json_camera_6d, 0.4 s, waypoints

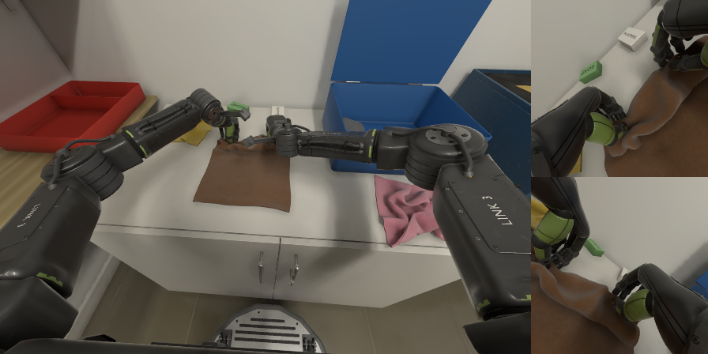R 21 -144 716, -7 23 97, -9 -97 22, 2, tips 18 44 121, 22 61 126, 5 60 125, -13 54 122, -27 55 109. L -118 -129 730, 1 67 74, -21 73 -66, 4, tips 16 -41 122, 21 -59 125, 4 -61 124, -13 -57 122, -28 -58 109. Base. Head 3 49. Camera 483, 0 -66 -75
{"right": {"position": [0.021, -0.144, 0.716], "rotation": [-0.993, 0.074, -0.092, -0.093, -0.971, 0.222], "gripper": 0.002, "thumb": [0.018, 0.044, 0.121], "index": [0.022, 0.061, 0.126], "middle": [0.005, 0.060, 0.125], "ring": [-0.013, 0.054, 0.122], "little": [-0.027, 0.055, 0.109]}, "left": {"position": [-0.118, -0.129, 0.730], "rotation": [0.978, 0.147, -0.151, -0.210, 0.726, -0.655], "gripper": 0.004, "thumb": [0.016, -0.041, 0.122], "index": [0.021, -0.059, 0.125], "middle": [0.004, -0.061, 0.124], "ring": [-0.013, -0.057, 0.122], "little": [-0.028, -0.058, 0.109]}, "base": [0.000, 0.000, 0.000], "head": [0.049, 0.850]}

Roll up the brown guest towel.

{"right": {"position": [0.021, -0.144, 0.715], "rotation": [-0.993, 0.074, -0.092, -0.093, -0.970, 0.222], "gripper": 0.000, "thumb": [0.020, 0.068, 0.108], "index": [0.020, 0.041, 0.117], "middle": [0.005, 0.049, 0.120], "ring": [-0.013, 0.054, 0.122], "little": [-0.027, 0.056, 0.109]}, "left": {"position": [-0.120, -0.130, 0.731], "rotation": [0.974, 0.151, -0.166, -0.223, 0.739, -0.636], "gripper": 0.000, "thumb": [0.019, -0.069, 0.108], "index": [0.020, -0.041, 0.118], "middle": [0.005, -0.052, 0.121], "ring": [-0.013, -0.054, 0.121], "little": [-0.028, -0.056, 0.109]}, "base": [0.000, 0.000, 0.000], "head": [0.048, 0.850]}
